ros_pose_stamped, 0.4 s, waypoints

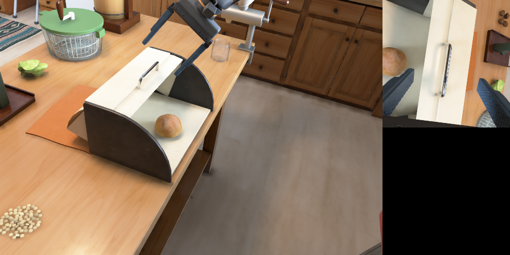R 704 -317 260, 54 26 -80, 83 0 55, 110. Camera 367 453 702, 22 -74 -64, -93 -36 10
pose: {position: {x: 0.7037, y: -0.3174, z: 0.2598}, orientation: {x: 0.644, y: 0.698, z: 0.292, w: 0.115}}
gripper: {position: 0.1104}

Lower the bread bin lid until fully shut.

pose: {position: {x: 0.7035, y: -0.3166, z: 0.2592}, orientation: {x: 0.644, y: 0.698, z: 0.292, w: 0.115}}
gripper: {position: 0.0449}
